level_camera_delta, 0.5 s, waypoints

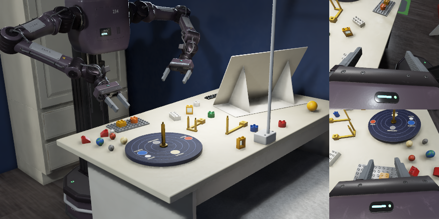R -192 510 1606, 61 56 -55, -67 0 -74, 51. L 31 493 1978, -44 57 -69, -84 0 54, 110. Base. Camera 604, -1 31 95, 100 3 0

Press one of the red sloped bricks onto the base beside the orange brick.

R485487464500457499500 L500500500500500500500
